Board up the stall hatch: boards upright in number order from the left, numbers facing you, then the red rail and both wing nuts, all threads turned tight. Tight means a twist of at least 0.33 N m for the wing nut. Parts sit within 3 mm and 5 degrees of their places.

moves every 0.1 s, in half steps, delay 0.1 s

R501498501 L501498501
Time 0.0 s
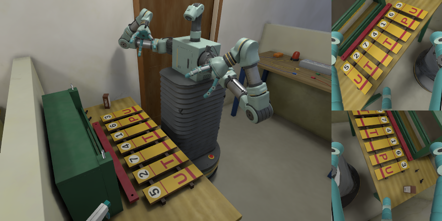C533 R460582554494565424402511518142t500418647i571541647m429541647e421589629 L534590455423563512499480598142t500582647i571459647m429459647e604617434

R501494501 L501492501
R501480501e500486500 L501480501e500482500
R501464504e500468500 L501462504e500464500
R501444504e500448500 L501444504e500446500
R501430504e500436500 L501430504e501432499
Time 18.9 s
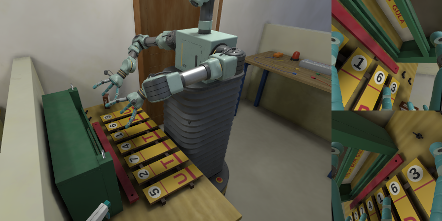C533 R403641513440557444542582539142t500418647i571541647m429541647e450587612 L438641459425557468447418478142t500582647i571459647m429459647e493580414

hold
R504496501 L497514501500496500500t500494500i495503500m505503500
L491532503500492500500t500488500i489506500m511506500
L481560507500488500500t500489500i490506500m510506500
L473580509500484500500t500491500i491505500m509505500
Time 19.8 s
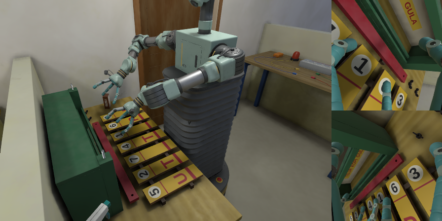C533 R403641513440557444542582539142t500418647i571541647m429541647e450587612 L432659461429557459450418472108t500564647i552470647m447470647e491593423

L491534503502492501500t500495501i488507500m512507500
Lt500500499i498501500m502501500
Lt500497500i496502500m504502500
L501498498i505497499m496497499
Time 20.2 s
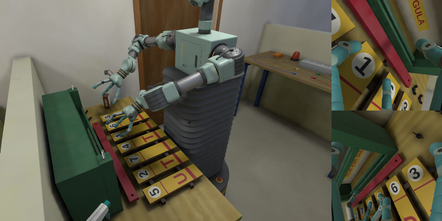C533 R403641513440557444542582539142t500418647i571541647m429541647e450587612 L430665461431557456452418469098t500561647i548472647m452472647e491599428

Lt500498500
hold
L501504498
L496516495m499500500
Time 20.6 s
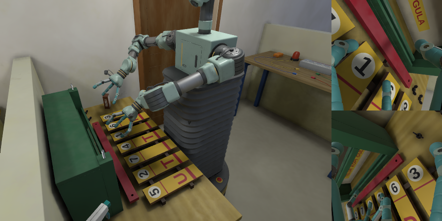C533 R403641513440557444542582539142t500418647i571541647m429541647e450587612 L430666461431557456452418469101t500559647i551470646m449470646e491599428

L493532493
L489540491e512536508
L489544491498502499500e515542507
L490540489
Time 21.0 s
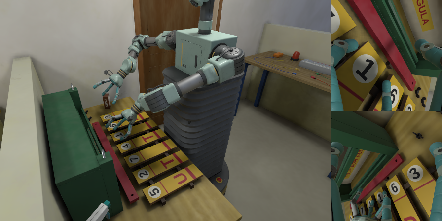C533 R403641513440557444542582539142t500418647i571541647m429541647e450587612 L428671460431557456452418469102t500559647i551470646m449470646e492602429

L494532491
L497518493
hold
hold
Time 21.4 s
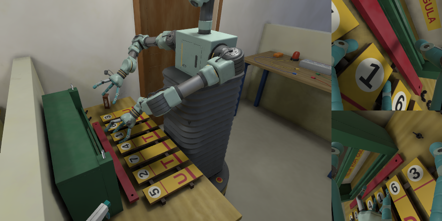C533 R403641513440557444542582539142t500418647i571541647m429541647e450587612 L426676459431557456451418470102t500559647i551470646m449471646e494607430

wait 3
L504498498
hold
hold
L504496498i483510501
Li484509501m509505500
Li484509501m518510501
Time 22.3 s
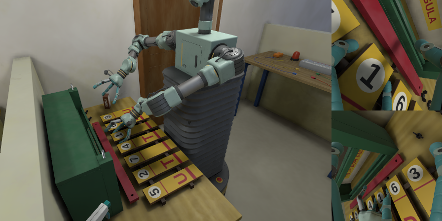C533 R403641513440557444542582539142t500418647i571541647m429541647e450587612 L427676459431557456451418470099t500559647i548472647m449471646e494607430

Li485509499m516509500
Li484509499
Li482506498m511503499
Li484503498
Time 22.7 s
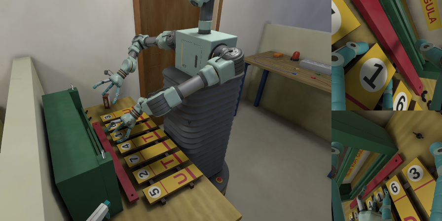C533 R403641513440557444542582539142t500418647i571541647m429541647e450587612 L427676458431557456451418470086t500559647i539482648m454478647e494607430

Li486502498m513501500
Li486501498
Lm514502499
hold
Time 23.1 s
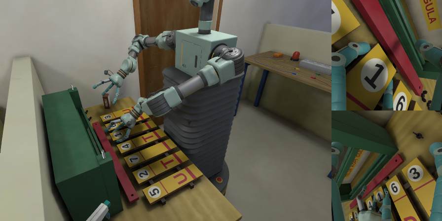C533 R403641513440557444542582539142t500418647i571541647m429541647e450587612 L427676458431557456451418470086t500559647i537482649m453477648e494607430

hold
L503472499
L504444501501500498500
L506404502502500497500
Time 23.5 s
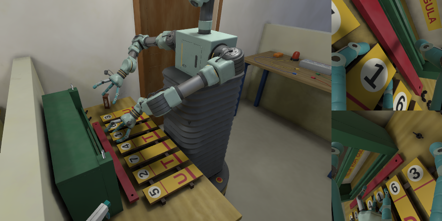C533 R403641513440557444542582539142t500418647i571541647m429541647e450587612 L427676458431557456451418470086t500559647i538482649m453477647e494606429

L509378504503500495500
L516358508504500493500e483412467
L523350513504500493500e482404472
L533350519505500492500e483398479
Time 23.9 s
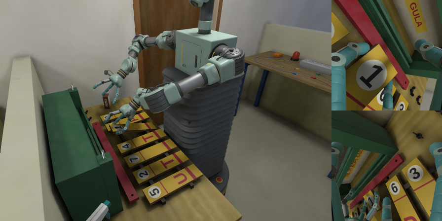C533 R403641513440557444542582539142t500418647i571541647m429541647e450587612 L428656459433561457449420468086t500559647i537481649m453477647e491593423

L543352526505500492500
L550354530505500492500
L551354531504500493500
L541352522502500497500
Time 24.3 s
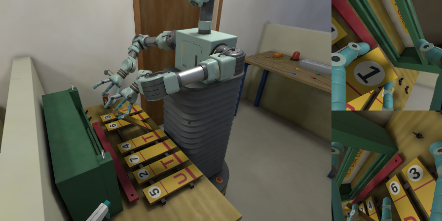C533 R403641513440557444542582539142t500418647i571541647m429541647e450587612 L434634463436565460445424466086t500559647i537481649m453477647e489575421

R505496496 L529352507499498502500
R515498481500502500500 L520364473495498508500e518392480
R531498460 L518380435490498515500
R549500432500506500500 L521404402487500520500
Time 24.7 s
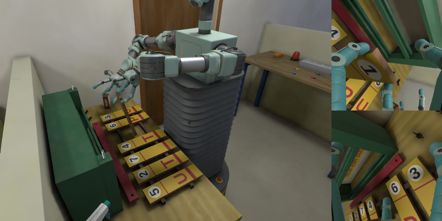C533 R404641512439557445542582538142t500418647i571541647m429541647e449589611 L439611463435563459446423466086t500559647i537481649m453477647e491556419

R567500408500508500500 L524418379486500522500
R577500393500510500500 L526430369485500523500e573488392
R583500387502510501500e468622369 L525434366485500523500
R584500385502510501500 L525436366484500525500
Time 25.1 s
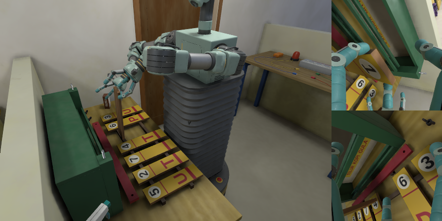C533 R414642498437557447544582537142t500418647i571541647m429541647e443604596 L442598444428552455456415472086t500559647i537481649m453476647e502552403

R584502385502510501500 L527436367484498525500
R584504385500510500500 L528438365484498525500
R584506385500510500500 L528438365485498523500
R584512385502510501500 L528438365485500523500
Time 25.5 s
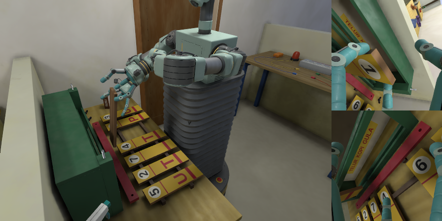C533 R425643482435558450546582535142t500418647i571541647m429541647e442619577 L444590426422540451467408479086t500559647i537481649m453476647e513553390

R583518387502510501500 L528436365484500525500
R583526391502508501500 L528434365484500525500
R578530398499508502500 L524436368484500525500
R565528416499506502500 L510440371483500527500
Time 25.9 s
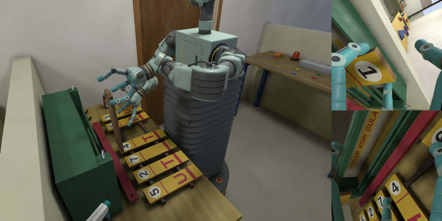C533 R438646464433558454548581533142t500418647i571541647m429541647e450635551 L448580404418525448479403487086t500559647i537481649m453476647e534556376

R549524436 L490450379480500530500
R530514462 L459464397479500532500
L436480418478500531500e499534497
L433492445482500524500e475524505
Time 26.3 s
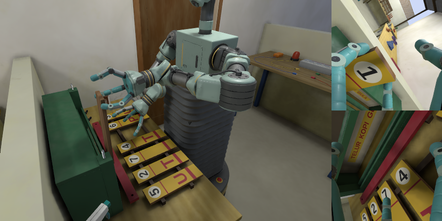C533 R447650452431557456548582531142t500418647i571541647m429541647e458642537 L448571383416507446494400496086t500559647i537481649m453475647e550560370

L444496466487500516500e472518506
L460498477493500510500e477508506
L470496483e480504506
L475498486e482502505
